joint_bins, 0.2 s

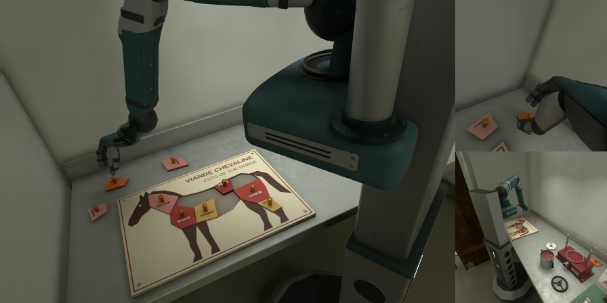R joints -21 70 92 -33 30, 653 263 124, 17 39 -90, 98 -4 17, 39, tips 15 19 125, 23 73 126, 6 74 125. Torso joints 828. Base. Camera -165 519 637, 60 -56 -57, -75 -65 -14

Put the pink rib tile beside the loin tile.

122 137 84 209 159 103 128 128 128 128 128 128 128 128 128 128 128 128 128
